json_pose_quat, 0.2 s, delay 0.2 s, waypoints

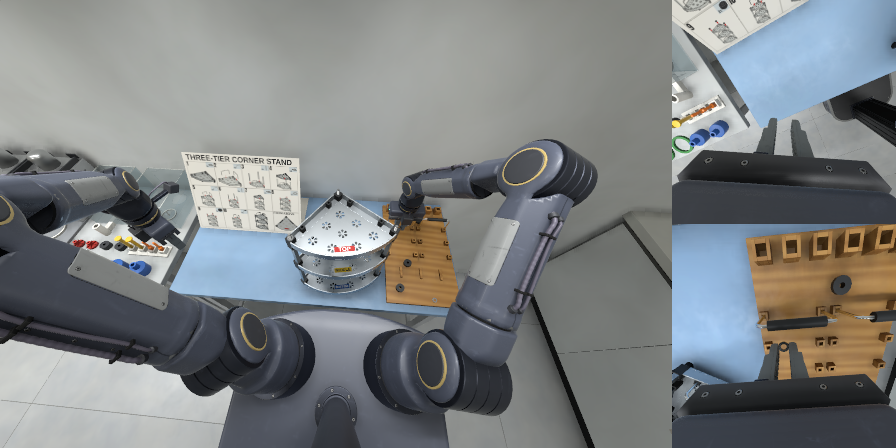R 510 -192 85, 0 0 -100, 0 -100 0, 14. L 309 476 231, 0 0 -100, -50 -86 0, 20. Base. Camera 43 6 785, 55 4 -84, 8 -100 0
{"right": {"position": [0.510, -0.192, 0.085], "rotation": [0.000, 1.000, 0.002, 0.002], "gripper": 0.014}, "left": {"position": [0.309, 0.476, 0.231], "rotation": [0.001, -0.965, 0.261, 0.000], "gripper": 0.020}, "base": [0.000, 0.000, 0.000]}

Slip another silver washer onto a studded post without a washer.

{"right": {"position": [0.503, -0.166, 0.191], "rotation": [0.000, 1.000, 0.008, -0.001], "gripper": 0.000}, "left": {"rotation": [-0.001, -0.964, 0.266, 0.003]}, "base": [0.000, 0.001, 0.000]}
